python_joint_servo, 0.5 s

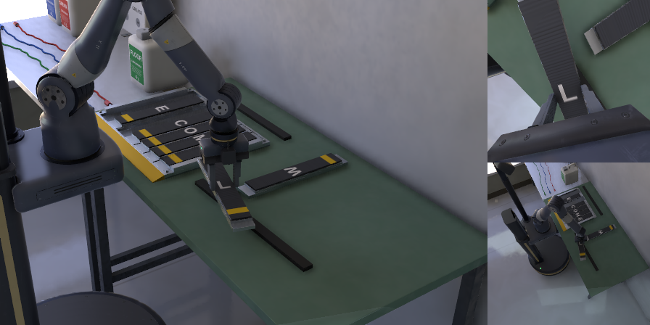R joints 50 40 99 -1 41 -122, 321 -317 90, 0 -1 -100, 95 -30 0, 49. Torso joints 556. Base. Camera -513 -1577 1026, 50 71 -50, 82 -57 2
arm.servo_j([0.878, 0.703, 1.727, -0.012, 0.708, -2.130])
arm.gripper.move(0.049)
torso.move(0.556)
base.move(0.000, 0.000, 0.000)

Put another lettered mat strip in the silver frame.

arm.servo_j([0.531, 0.620, 1.895, -0.010, 0.628, -1.450])
arm.gripper.move(0.040)
